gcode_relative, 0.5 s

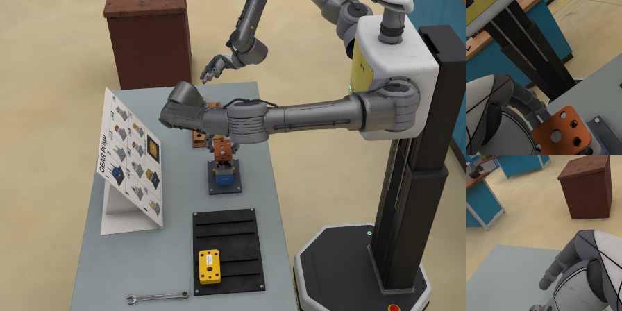R 600 -378 157, 75 29 -59, 20 -96 -21, 11, tips 15 31 134, 17 71 135, 7 47 80, -11 44 71. L 549 6 132, 1 0 -100, 100 1 1, 53, tips 13 -16 134, 26 -86 136, 7 -86 135, -11 -46 60. Base. Camera 555 1336 1279, -2 -75 -66, -100 6 -3

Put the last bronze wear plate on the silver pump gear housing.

T2 G91 G1 X0.7 Y0.0 Z-18.2 A0.0 B0.0 C0.0 S38.4
